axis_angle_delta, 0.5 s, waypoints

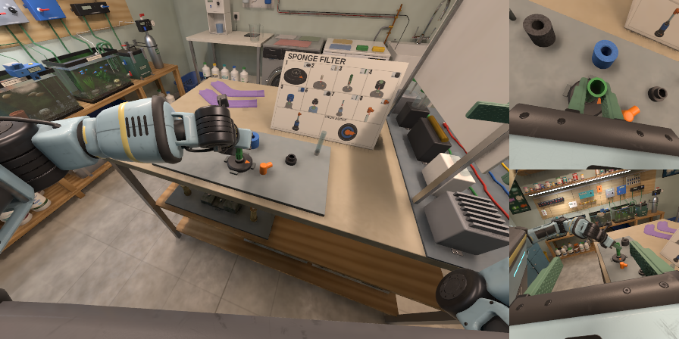R 359 -254 335, 40 91 -7, 92 -40 2, 110. L 626 77 102, 69 -10 -72, -14 -99 0, 23. Camera 198 4 447, 68 3 -74, 5 -100 0

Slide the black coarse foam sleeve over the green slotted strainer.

right position: 0.0 0.0 0.0
left position: 0.0 0.0 -0.1; rotation: 0.13 0.99 0.01 0.4; gripper: 4.6
